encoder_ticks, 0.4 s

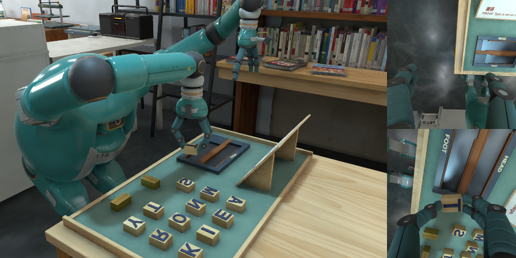R joints 147 46 -87 102 112 -85 66, 461 12 818, 1 0 -100, 94 34 0, 34, tips 0 -25 145, 12 27 147, -12 27 146. L joints 160 94 -89 98 -63 115 -48, 465 340 973, 0 0 -100, 0 -100 0, 126, tips 0 75 145, 12 -74 147, -12 -74 147. Torso joints 228. Base. Camera 953 -725 1242, -51 77 -39, 83 56 1
3724,2572,1058,3208,3326,1077,2795,34,0,-25,145,12,27,147,-12,27,146,3873,3119,1040,3162,1329,3355,1499,126,0,75,145,12,-74,147,-12,-74,147,228,0,0,2048

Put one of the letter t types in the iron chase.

3746,2534,1032,3191,3341,1106,3022,20,0,-9,139,12,13,143,-12,13,143,3874,3119,1041,3161,1330,3356,1500,126,0,75,145,12,-74,147,-12,-74,147,228,0,0,2048
